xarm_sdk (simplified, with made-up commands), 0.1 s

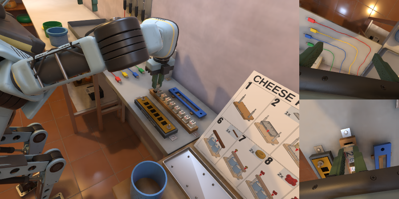R 575 -356 54, 0 1 -100, 98 -20 0, 19. L 498 32 288, 0 0 -100, 0 100 0, 110. Base. Camera 71 -757 506, 58 50 -64, 71 -70 10
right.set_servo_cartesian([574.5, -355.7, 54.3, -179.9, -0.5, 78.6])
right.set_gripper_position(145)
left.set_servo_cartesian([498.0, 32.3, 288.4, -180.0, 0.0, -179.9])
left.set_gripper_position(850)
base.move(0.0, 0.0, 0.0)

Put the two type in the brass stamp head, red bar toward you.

right.set_servo_cartesian([558.7, -375.6, 81.6, -179.9, -0.5, 78.6])
right.set_gripper_position(4)
left.set_servo_cartesian([497.8, 32.3, 288.5, -180.0, 0.0, -179.9])
base.move(-0.2, 0.2, 0.0)
